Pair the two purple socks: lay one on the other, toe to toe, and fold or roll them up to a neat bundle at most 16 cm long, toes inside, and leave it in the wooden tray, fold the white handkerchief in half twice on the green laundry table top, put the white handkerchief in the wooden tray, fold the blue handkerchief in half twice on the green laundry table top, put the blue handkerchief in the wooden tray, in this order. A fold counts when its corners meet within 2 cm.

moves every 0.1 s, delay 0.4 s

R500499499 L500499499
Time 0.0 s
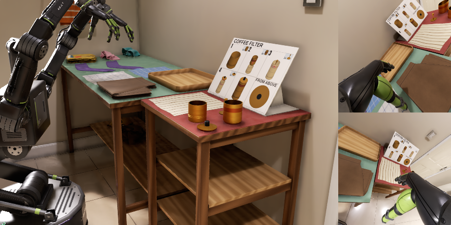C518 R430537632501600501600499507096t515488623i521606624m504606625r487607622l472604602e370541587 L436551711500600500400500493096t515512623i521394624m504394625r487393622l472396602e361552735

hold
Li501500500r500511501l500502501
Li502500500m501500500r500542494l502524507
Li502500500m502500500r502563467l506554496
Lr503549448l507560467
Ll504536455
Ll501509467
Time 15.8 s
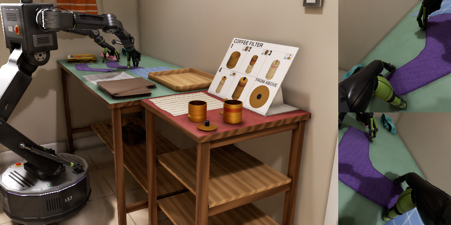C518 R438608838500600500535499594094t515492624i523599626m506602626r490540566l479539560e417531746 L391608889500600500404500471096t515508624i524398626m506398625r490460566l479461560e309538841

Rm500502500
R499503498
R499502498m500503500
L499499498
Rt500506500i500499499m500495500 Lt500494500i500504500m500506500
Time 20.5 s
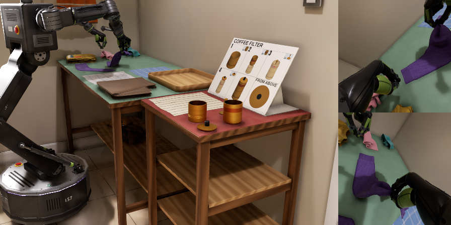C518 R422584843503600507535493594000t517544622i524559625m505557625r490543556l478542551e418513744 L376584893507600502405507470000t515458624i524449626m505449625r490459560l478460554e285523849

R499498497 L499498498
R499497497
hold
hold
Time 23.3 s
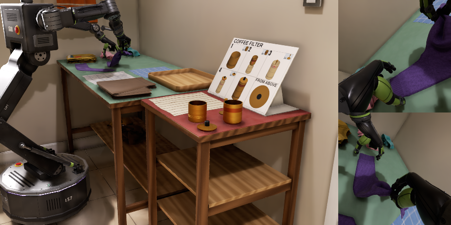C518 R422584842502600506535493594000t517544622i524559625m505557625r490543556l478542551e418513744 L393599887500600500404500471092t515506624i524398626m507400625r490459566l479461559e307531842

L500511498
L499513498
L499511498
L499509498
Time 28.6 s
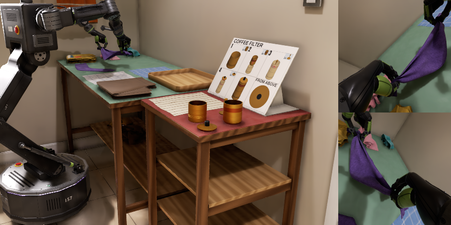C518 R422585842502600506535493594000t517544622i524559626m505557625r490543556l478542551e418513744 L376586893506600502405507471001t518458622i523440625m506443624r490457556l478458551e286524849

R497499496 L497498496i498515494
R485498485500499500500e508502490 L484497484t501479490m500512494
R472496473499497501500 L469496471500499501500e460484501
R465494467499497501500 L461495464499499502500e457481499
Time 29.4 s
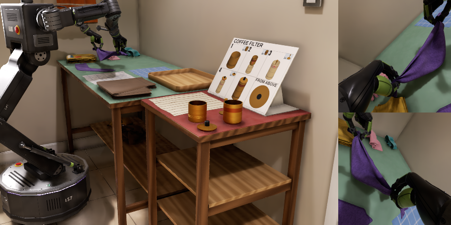C518 R414584835502600506532494595000t517544622i524559626m505557624r490543556l478542551e421512739 L367585885505600502405506470001t518459622i524441625m506444624r490457556l478458551e276520849

R462505471498498501500e500498499 L459506468499500502500
R462507470498497501500e498500503 L459507468499500502500i497515494
R464508472498497500500e498504505 L461508470499499502500
R473513481498498500500e498508507 L471514478
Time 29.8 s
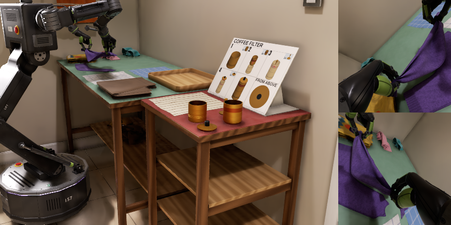C518 R398584821501600504528496596000t517544622i524559626m505557624r490543556l478542551e424508733 L350585871503600501405504469001t518459622i524441625m506444624r490457556l478458551e256516846

R485520491e497512509 L484520489
R500523503499499501500 L499523502
R511522512 L511522512500500501500
R515521515 L516520516e525498513
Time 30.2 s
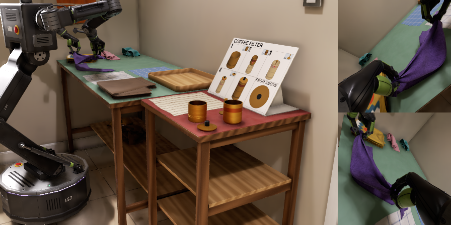C518 R381588809501600501525499597000t517544622i524559626m505557624r490543556l478542551e424509734 L332590857501600501405501468001t518459622i525441625m506444624r490457556l478458551e236520838

R515518515 L516518516
R513516514 L513515514
R511514511 L510514511
R507509506t500510495i498491496m501495496r500499502l500499501 L506509506t499487495i497509497m500506497r500501502l501501501
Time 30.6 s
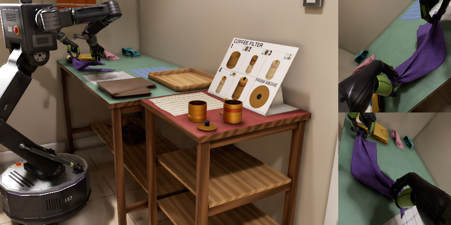C518 R384599813500600500524500597000t517544622i524559625m505557624r490543556l478542551e423516737 L334600861500600500405500468001t518459622i525441625m506444624r490457556l478458551e243521841

R503504501t499497500i499498498m501501499r500499504l500499503 L502503501t498500499i498502498m500499499r500502506l501501503
R500499499t498476503i500515500m501517501r500497507l501498507 Lt497521502i500485500m500482501l501503506
R500496498t498485503i500506500m500507501r500498507 L500496499t497512502i500495500m500493501l501502506
R500494499t499478502i500516501m500515501r500499505 L500494499t498520501i500486500m500485500r500500502l500501504
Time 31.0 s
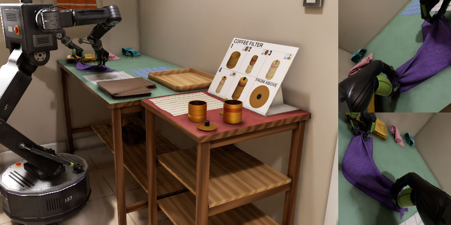C518 R388605819500600500524501597000t517544622i524559625m505557624r490543556l478542551e422520739 L339606866500600500405500468001t518459622i525441625m506444624r490458556l478458551e249522844

R500491499t500494500i500504500m500503500l500500502 L500491498t499506500i500496500m500496500r500500502
R500484499t500485500i500514500m500514500r500500502e500486499 L500483498t500515500i500486500m500485500r500500502l500500502
R501476498t500478500i500521500m500522500r500500501l500500501e500482498 L501475498t500522500i500478500m500477500r500500502
R503474494t501477501i500523501m500526500e502482494 L505474495500498500500t501523501i500477501m500474500r500500502
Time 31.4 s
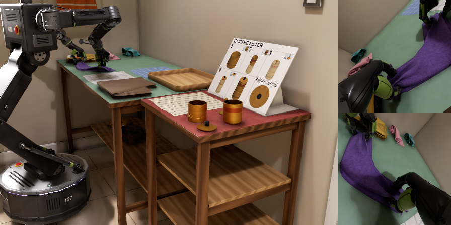C518 R389604819500600500524500597030t515525625i524569625m506569625r490540564l479539558e422520739 L339606867500600500405500468029t515475624i524431625m506431625r490459562l479461558e250522845

R508477489500502500500t500498501i500497500m500495499e506484487 L510478490500495500500t500505500i500498500m500501499r500500502
R518483481501504500500t500507499i500493499m500489499e511487478 L520485482500491500500t500503499i500499499m500499499
R525490473501505500500t500505498i500495498m500489499e515493470 L529493475500487501500t500511498i500489498m500488500
R530493467501505499500t500504499i500493499m500490500e517495463 L536497470500484500500t500514498i500484498
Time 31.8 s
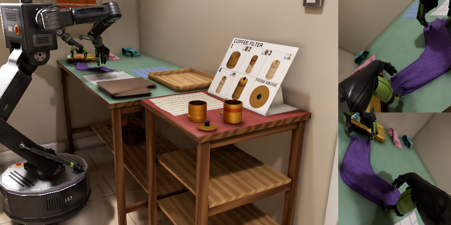C518 R389596818500600500524500597078t515501625i524594626m506594626r490540566l479539559e423514737 L340597866500600500406500467078t515499625i524406626m507406626r490460565l479461560e248519844

R532494465501506499500t500509500i500489500m500495501e515496461 L537498468500482500500
R532494464502506499500t500511500i500489500m500495500e513495458 L537498468500481499500
R532494464502506499500t500510500i500495500m500497500 L538499467500481499500
R532494464501506499500t500501499m500496499 L538499467500481500500e561503501
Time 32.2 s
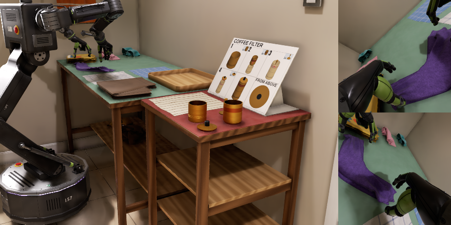C518 R397591809500600501530499595063t515507624i524586625m506582625r490540566l479539559e427510729 L349594858499600500412500453094t515508624i524398625m507399626r490460566l479461560e254518846

R532495465501506500500t501510498i499493499m500492498r500501498l500500498 L538498467501482500500e563504496
R533495465501506500500t500503500i500498500m500498500r500501500l501500500 L538498467501482500500e563506491
R532494465501506499500t501513498i500494499m500495499r500500498l500500499e501510452 L537499468500482500500e561506486
R531493465501506499500t499497501i501503500m500504501r500500501l500500501 L537499469500482499500e560505480
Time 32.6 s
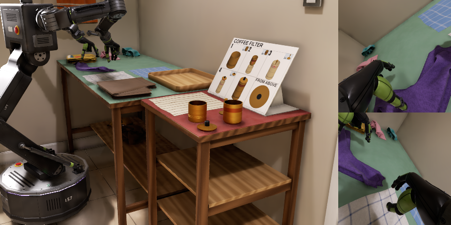C518 R411588794502600504538495592042t515518625i524574625m506575625r490540566l479539559e433509710 L366594844500600500428500431096t515512623i524394624m507394626r490460566l479461560e274521849

R531495464501507499500 L537500468500482499500
R531493466502506499500m500504501e491513455 L537498468500482500500
R529495468501506499500e490514458 L533500470500483500500
R518496480 L520499481500489500500
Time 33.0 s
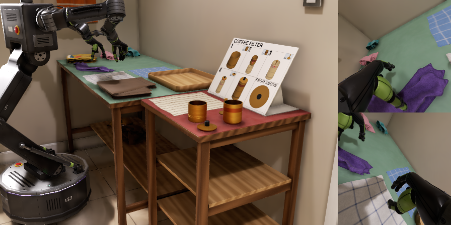C518 R428586777503600506548493588028t516526623i524569625m506570624r490540565l479539559e434512683 L384594829500600500453500412096t515512623i524394624m507394626r490460566l479461560e308523843

R505497494
L498499502500500499500
hold
hold
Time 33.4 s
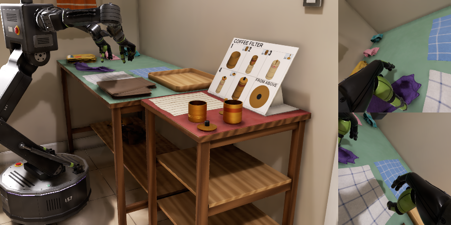C518 R439585764505600508555491583038t515520625i524573625m506574625r490541566l479539559e431516669 L398594817500600500473500404096t515512623i524394624m507394626r490460566l479461560e325526833

hold
L500499500
R499500501
hold
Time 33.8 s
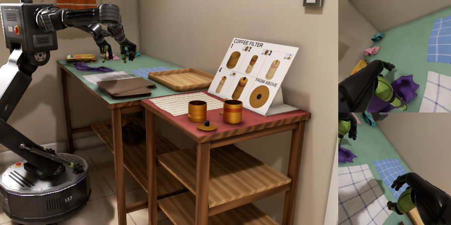C518 R440584764505600507554491583039t515520625i524573625m506574625r490541566l479539559e431516667 L398594817500600500475500403096t515512623i524394624m507394626r490460566l479461560e327527831

hold
hold
hold
L494512500
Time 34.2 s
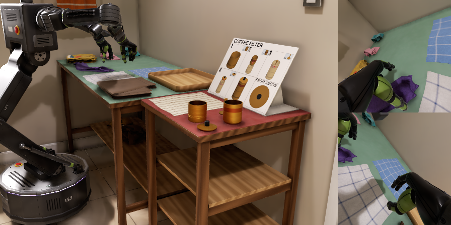C518 R440585764505600507554491583039t515520625i524573625m506574625r490541566l479539559e431516667 L398594817500600500474500403096t515512623i524394624m507394626r490460566l479461560e327527831

L490525500
L490527500
L493521501
L496515500
L497512500e502503498
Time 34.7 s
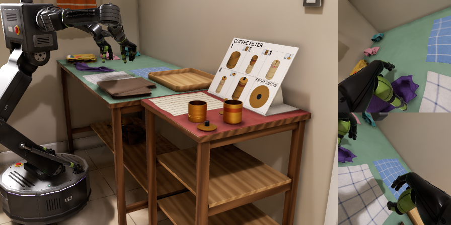C518 R440585764505600507554491583039t515520625i524573625m506574625r490541566l479539559e431516667 L397597817500600500474500403096t515512623i524394624m507394626r490460566l479461560e326530831

L498512500e503504497
L499510500
L499506500
hold
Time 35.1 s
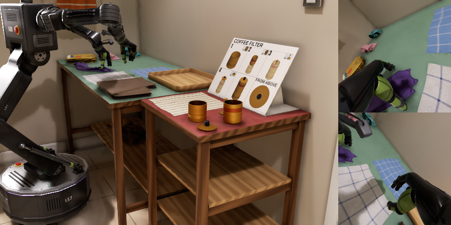C518 R440585764505600507554491583039t515520625i524573625m506574625r490541566l479539559e431516667 L395606817500600500474500403096t515512623i524394624m507394626r490460566l479461560e326534831

hold
Lt500495501i500505501m500505500
Lt500489501i500512501m500512500
Lt500485501i500514501m500512500
